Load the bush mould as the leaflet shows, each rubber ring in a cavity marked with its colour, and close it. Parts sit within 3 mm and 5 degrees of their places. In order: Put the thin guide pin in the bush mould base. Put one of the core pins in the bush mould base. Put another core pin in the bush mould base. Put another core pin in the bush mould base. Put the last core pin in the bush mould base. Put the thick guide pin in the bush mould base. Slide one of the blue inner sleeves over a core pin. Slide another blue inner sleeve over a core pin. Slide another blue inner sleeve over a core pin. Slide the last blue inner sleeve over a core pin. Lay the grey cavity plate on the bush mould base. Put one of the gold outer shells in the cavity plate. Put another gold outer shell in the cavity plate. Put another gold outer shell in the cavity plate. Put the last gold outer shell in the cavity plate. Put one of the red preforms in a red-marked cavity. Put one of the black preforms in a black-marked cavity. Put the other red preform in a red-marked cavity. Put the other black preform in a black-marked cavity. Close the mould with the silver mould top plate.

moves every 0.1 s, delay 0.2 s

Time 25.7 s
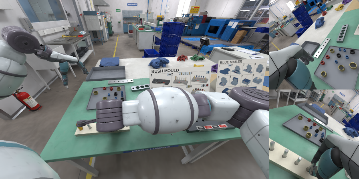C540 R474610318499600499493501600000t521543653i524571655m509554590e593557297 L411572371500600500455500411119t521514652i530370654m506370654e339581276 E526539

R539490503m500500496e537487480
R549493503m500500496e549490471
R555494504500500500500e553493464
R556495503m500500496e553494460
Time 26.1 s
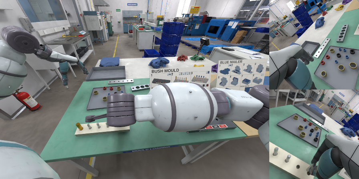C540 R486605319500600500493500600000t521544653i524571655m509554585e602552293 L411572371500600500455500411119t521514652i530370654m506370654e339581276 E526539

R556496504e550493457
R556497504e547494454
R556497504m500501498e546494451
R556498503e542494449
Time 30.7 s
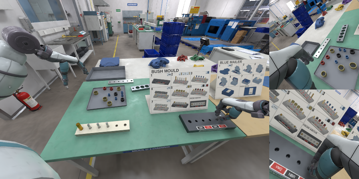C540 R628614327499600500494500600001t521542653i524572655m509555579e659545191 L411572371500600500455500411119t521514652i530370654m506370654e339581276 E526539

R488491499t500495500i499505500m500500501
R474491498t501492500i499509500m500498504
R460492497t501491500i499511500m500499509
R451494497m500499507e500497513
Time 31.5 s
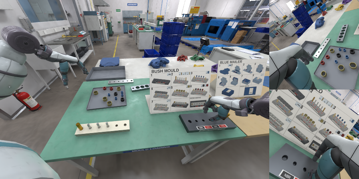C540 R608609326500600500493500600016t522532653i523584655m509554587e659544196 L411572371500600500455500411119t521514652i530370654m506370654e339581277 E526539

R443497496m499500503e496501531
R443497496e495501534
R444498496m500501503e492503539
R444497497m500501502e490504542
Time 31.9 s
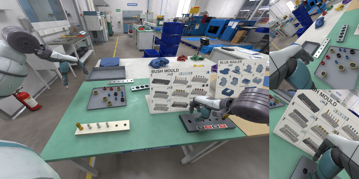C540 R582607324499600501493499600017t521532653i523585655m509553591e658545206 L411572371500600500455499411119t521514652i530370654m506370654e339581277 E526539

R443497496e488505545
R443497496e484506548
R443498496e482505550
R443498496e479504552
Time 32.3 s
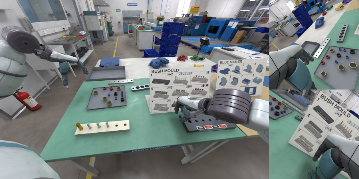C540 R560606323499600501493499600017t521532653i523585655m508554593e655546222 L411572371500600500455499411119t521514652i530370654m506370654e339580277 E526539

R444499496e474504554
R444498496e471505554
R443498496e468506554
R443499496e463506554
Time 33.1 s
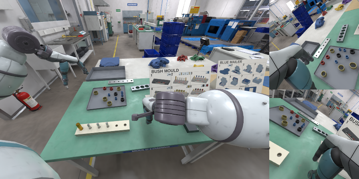C540 R514605320500600500493500600017t521532653i523585655m508554593e632551265 L411572371499600500455499411119t521514652i530370654m506370654e339580277 E526539

R443499496e447504544
R443500496e445504540
R443501496499500500500e444504537
R444500496e444504532
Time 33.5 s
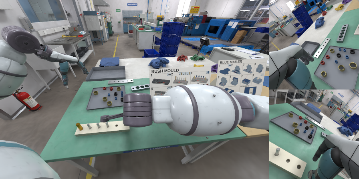C540 R492604319500600500493500600017t521532653i523585655m508554593e613552285 L411572371499600500455499411119t521514652i530370654m506370654e339580277 E526539

R449502496e448505526
R456502496e455505520
R468504497e467506513
R478504498e477505508
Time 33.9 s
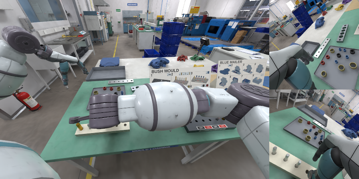C540 R470605317500600499493501600017t521532653i523585655m508554593e590554298 L411572371500600500455499411119t521514652i530370654m506370654e339581276 E526539

R489503500e489502504
hold
hold
hold
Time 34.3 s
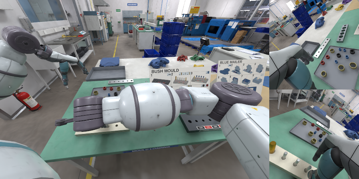C540 R462606317500600500493500600017t521532653i523585655m508554593e579555303 L411572371500600500455500411119t521514652i530370654m506370654e339581276 E526539

hold
R500509501t500504500i500494500
R500517502t500506500i500493500
R500522501i501493500e501521496
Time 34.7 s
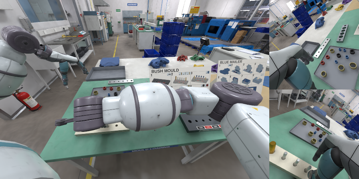C540 R462606317500600500493500600017t521532653i523585655m508554593e579555303 L411572371500600500455500411119t521514652i530370654m506370654e339581277 E526539

R500518501t500505500i501493500e501520496
R500512500t500504500i501493500e501514497
Rt500505500i501493500
Rt500505500i501493500
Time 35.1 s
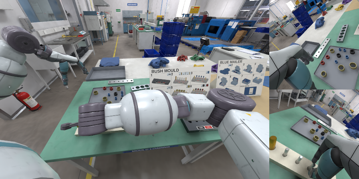C540 R462614317500600500493500600006t522538653i524576656m508554593e580562301 L411572371500600500455500411119t521514652i530370654m506370654e339581276 E526539

Rt500505500i501493500
Rt500502499i500495498
Rt500507498i501492497m500500497
R500496500t501511496i502488495m500499496
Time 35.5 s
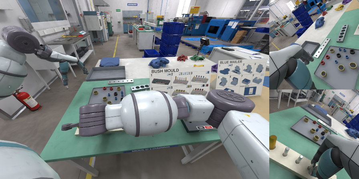C540 R462614317500600500493500600000t522542654i525570656m508554593e580563301 L411572371500600500455500411119t521514652i530370654m506370654e339581277 E526539

R500491500t501513496
R500485499t501514496i502487496m500500496
R502483499m500500496
R512483501t502512497m500500496
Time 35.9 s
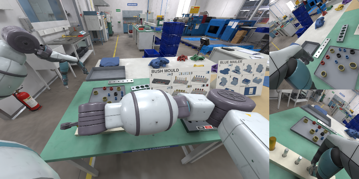C540 R462612317500600500493500600000t521542653i525569655m508553589e580562301 L411572371500600500455500411119t521514652i530370654m506370654e339581276 E526539

R525486502m500500496e526489492
R540489503e541489485
R549491504m500500496e552491478
R555494504e556494472
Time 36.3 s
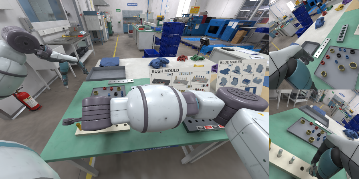C540 R469606317500600500493500600000t521542653i524569656m508554584e585559300 L411572371500600500455500411119t521514652i530370654m506370654e339581276 E526539

R556495504m500501497e556493468
R557496504e557494463
R556495504e553497460
R557496504m500501499e552504455
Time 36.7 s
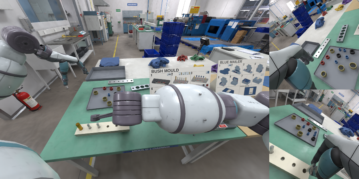C540 R490603319499600500493500600000t521542653i524569656m508554580e606556289 L411572371500600500455500411119t521514652i530370654m506370654e339581276 E526539

R557498504e550504452
R558498504e548499449
R557498504e543494449
R557498504e540493447
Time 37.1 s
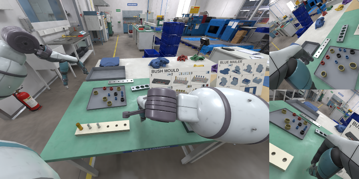C540 R513602320499600500493500600000t521542653i524569656m508556579e627556271 L411572371500600500455500411119t521514652i530370654m506370654e339581276 E526539

R557499504e536493446
R557500504e532493446
R557500504e529492446
R557499504
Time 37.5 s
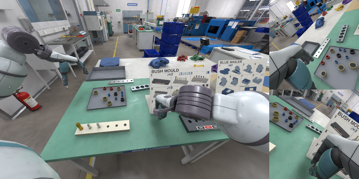C540 R536602322499600500493500600000t521542653i524569656m508556579e643554250 L411572371500600500455500411119t521514652i530370654m506370654e339581276 E526539

R557500504
R557500504
R557501504e514492454
R557501504
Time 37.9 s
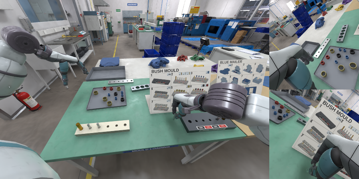C540 R559602323499600499493501600000t521542653i524569656m508556579e653551228 L411572371500600500455500411119t521514652i530370654m506370654e339581276 E526539

R557502503
R557502503
R557503504e505494467
R556504504
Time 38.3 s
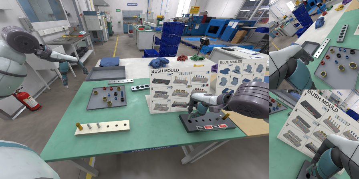C540 R579602324499600499493501600000t521542653i524569656m508556579e657549210 L411572371500600500455500411119t521514652i530370654m506370654e339581276 E526539

R555505504
R551507503
R544508503
R532509502
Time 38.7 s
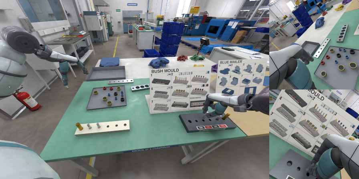C540 R604604326499600499493501600000t521542653i524569656m508556579e659547198 L411572371500600500455500411119t521514652i530370654m506370654e339581276 E526539

R520510501
R509507501
hold
hold
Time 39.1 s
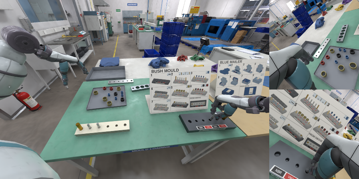C540 R616608326498600499493501600000t521542653i524569656m508556579e659548193 L411572371500600500455500411119t521514652i530370654m506370654e339581276 E526539

hold
R500501500502500500500
R501502500503500501500
R501505499
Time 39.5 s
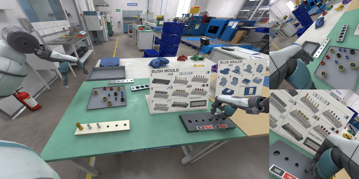C540 R616608326499600500493500600000t521542653i524569656m508556579e659548193 L411572371500600500455500411119t521514652i530370654m506370654e339581276 E526539

R501507500e500499499
R500510500
R500509500
R500508500
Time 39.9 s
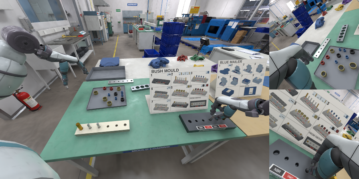C540 R617610326498600502493498600000t521542653i524569656m508556579e659549191 L411572371500600500455500411119t521514652i530370654m506370654e339581277 E526539

R500506500
R500504500
hold
hold
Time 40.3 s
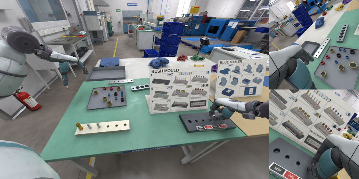C540 R617613326498600502493498600000t521542653i524569656m508556579e659550191 L411572371500600500455500411119t521514652i530370654m506370654e339581276 E526539

hold
R500501500t501506498i501493498
Rt501500500i500499500
Rt500499500i500501500
hold
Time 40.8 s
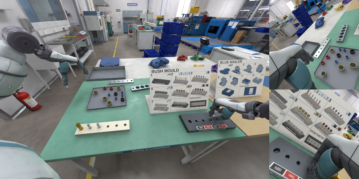C540 R617614326498600502493498600000t521542653i524569656m508556579e659550191 L411572371500600500455500411119t521514652i530370654m506370654e339581276 E526539

R500497500t500499500i500501500
R498493500
R489487499t500495499i500505499m500500501
R478484498t500493500i499510499m500501504
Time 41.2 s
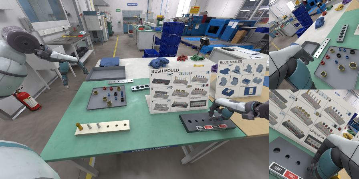C540 R617614326498600502493498600003t522540654i524571656m508556579e659550191 L411572371500600500455500411119t521514652i530370654m506370654e339581276 E526539

R463484498t500490500i498513499m500498508
R452487497m500499505e499498518
R445491497t500496500m500497506e499499523
R444492496t500501500i500501500m500498505e498500526
